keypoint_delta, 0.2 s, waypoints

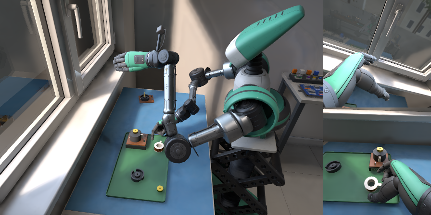R 30 787 824, -21 82 -53, -93 0 36, 46, tips 15 5 124, 15 89 126, 6 43 74, -10 41 66, -22 39 59. L -115 407 909, -28 50 82, 96 9 28, 96, tips 15 12 123, 21 -106 124, 4 -106 125, -13 -107 122, -28 -104 102. Base. Camera 835, 3 58 81, 100 -4 0

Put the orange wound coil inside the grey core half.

R498509494494499503506499499t500505500i500496500m500500500r500500500l500500500 L500500500 B500500500
